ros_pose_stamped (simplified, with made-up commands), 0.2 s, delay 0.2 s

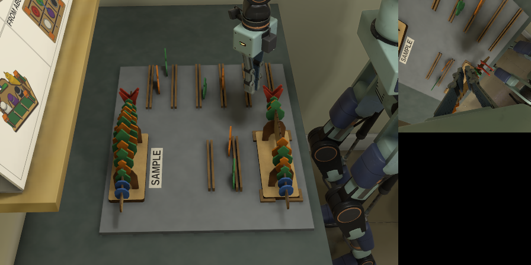R 440 115 183, -2 1 -100, -72 -69 1, 8. Base. Camera 672 1150 1097, -6 -69 -72, -99 10 -1
pose: {position: {x: 0.4403, y: 0.1155, z: 0.1827}, orientation: {x: -0.919, y: 0.394, z: 0.009, w: 0.001}}
gripper: {position: 0.0080}
base: {forward: 0.0000, left: 0.0000, turn_left: 0.000}

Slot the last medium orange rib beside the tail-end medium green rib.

pose: {position: {x: 0.4586, y: 0.0463, z: 0.1723}, orientation: {x: -0.850, y: 0.526, z: 0.006, w: 0.001}}
gripper: {position: 0.0090}
